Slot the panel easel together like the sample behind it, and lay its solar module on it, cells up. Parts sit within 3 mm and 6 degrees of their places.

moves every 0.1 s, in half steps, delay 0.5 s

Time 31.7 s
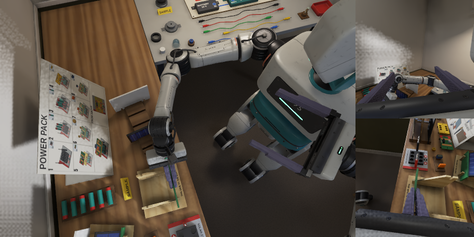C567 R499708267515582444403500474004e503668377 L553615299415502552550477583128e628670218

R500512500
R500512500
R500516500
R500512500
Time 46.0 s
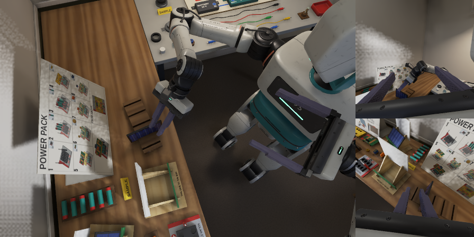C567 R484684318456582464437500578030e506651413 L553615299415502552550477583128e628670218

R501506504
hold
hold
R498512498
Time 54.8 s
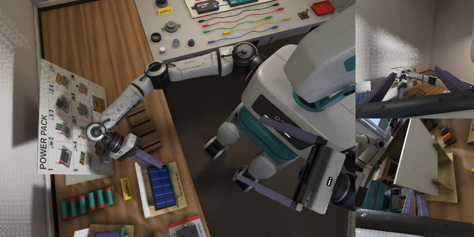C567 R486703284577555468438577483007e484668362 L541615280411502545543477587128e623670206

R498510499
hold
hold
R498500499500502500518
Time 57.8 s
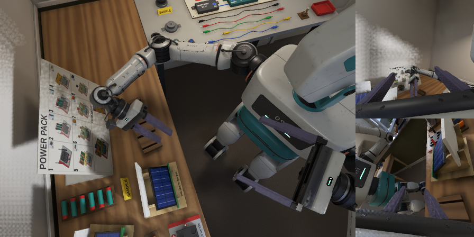C567 R491691310577555468438576483060e485664390 L541615280411502545543477587128e623670206

hold
hold
hold
hold
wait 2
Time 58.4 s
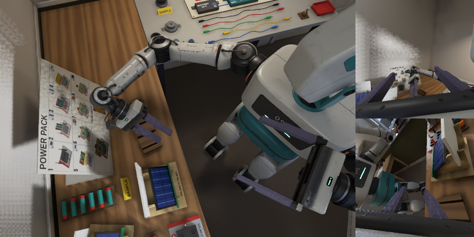C567 R491691309577555468438576483060e485664390 L541615280411502545543477587128e623670206

hold
hold
hold
hold
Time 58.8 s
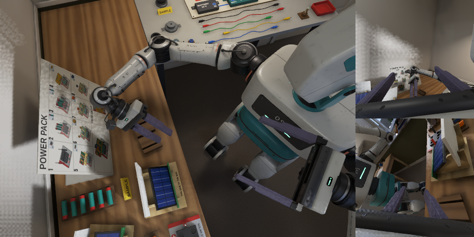C567 R491691309577555468438576483060e485664390 L541615280411502545543477587128e623670206

hold
hold
hold
hold
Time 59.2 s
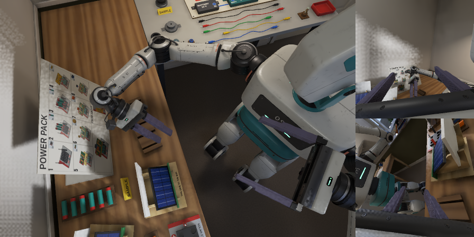C567 R491691309577555468438576483060e485664390 L541615280411502545543477587128e623670206

done
